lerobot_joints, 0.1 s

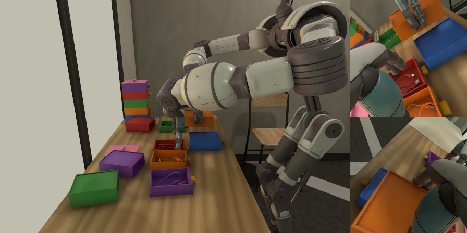R joints 101 40 -102 119 83 -42 -13, 509 41 134, 0 0 -100, -1 100 0, 119, tips 22 -17 149, 30 131 153, 5 120 154. L joints 90 65 -87 103 112 -56 -64, 609 278 115, 0 0 -100, -2 100 0, 119, tips 22 20 148, 30 -136 150, 6 -136 151. Torso joints 498. Base. Camera 589 1196 509, 3 -95 -31, -100 -2 -3
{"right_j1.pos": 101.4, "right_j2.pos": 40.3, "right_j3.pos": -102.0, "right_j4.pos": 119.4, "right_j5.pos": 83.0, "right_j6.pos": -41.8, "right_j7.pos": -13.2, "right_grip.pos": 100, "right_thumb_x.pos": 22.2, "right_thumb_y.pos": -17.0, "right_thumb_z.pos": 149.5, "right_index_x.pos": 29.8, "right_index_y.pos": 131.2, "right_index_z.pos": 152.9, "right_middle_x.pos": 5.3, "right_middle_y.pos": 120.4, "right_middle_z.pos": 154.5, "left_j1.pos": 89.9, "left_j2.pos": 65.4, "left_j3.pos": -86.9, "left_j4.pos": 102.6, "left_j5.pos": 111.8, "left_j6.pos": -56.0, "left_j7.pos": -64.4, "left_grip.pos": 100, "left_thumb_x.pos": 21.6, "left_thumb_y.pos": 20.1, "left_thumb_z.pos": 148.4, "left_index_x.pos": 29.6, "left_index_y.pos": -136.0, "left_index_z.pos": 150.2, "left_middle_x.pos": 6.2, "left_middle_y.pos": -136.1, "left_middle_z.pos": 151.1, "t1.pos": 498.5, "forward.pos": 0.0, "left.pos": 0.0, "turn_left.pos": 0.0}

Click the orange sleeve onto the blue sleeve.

{"right_j1.pos": 100.4, "right_j2.pos": 35.5, "right_j3.pos": -101.9, "right_j4.pos": 119.4, "right_j5.pos": 76.6, "right_j6.pos": -41.2, "right_j7.pos": -5.8, "right_grip.pos": 90, "right_thumb_x.pos": 21.4, "right_thumb_y.pos": -5.2, "right_thumb_z.pos": 152.1, "right_index_x.pos": 30.0, "right_index_y.pos": 119.8, "right_index_z.pos": 156.4, "right_middle_x.pos": 5.5, "right_middle_y.pos": 115.5, "right_middle_z.pos": 154.6, "left_j1.pos": 89.9, "left_j2.pos": 65.5, "left_j3.pos": -86.9, "left_j4.pos": 102.6, "left_j5.pos": 111.8, "left_j6.pos": -56.0, "left_j7.pos": -64.4, "left_grip.pos": 100, "left_thumb_x.pos": 21.6, "left_thumb_y.pos": 20.3, "left_thumb_z.pos": 148.3, "left_index_x.pos": 29.5, "left_index_y.pos": -136.1, "left_index_z.pos": 150.2, "left_middle_x.pos": 6.1, "left_middle_y.pos": -136.2, "left_middle_z.pos": 151.0, "t1.pos": 498.0, "forward.pos": 0.0, "left.pos": -0.1, "turn_left.pos": 0.0}
